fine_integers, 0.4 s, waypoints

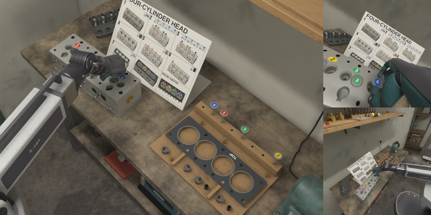R 587 372 140, 2 16 -99, 98 17 5, 8, tips 17 27 104, 18 67 105, 7 33 73, -8 29 66, -17 31 59. Base. Camera 266 -555 1274, 29 51 -81, 87 -50 0
58710,37174,14037,-19514,-23373,-2047,774,1733,2721,10437,1808,6696,10470,653,3295,7269,-811,2929,6614,-1712,3090,5878,0,0,0

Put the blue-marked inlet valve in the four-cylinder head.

58747,37159,11049,-19520,-23373,-2074,467,1733,2822,10429,1808,6347,10370,653,3295,7468,-811,2929,6614,-1673,3112,5992,3,-1,0
